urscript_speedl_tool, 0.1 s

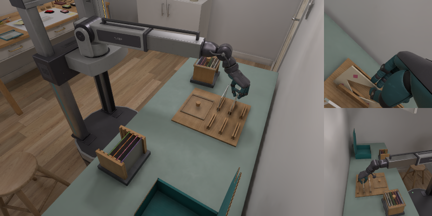R 376 638 772, -5 99 -10, 87 -1 -50, 7, tips 15 37 122, 23 59 122, 6 59 123, -9 31 78, -19 32 71. Base. Camera 747, 0 69 73, 100 0 0

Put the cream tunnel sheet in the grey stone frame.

speedl(in_tool([0.000, 0.000, 0.000, 0.00, 0.00, 0.00]), a=5)
rq_move(251)
set_thumb([0.000, 0.010, 0.000])
set_index([0.000, 0.010, 0.000])
set_middle([0.000, -0.011, 0.000])
set_ring([0.000, 0.000, 0.000])
set_little([0.000, 0.000, 0.000])
set_base([0.000, 0.000, 0.00])
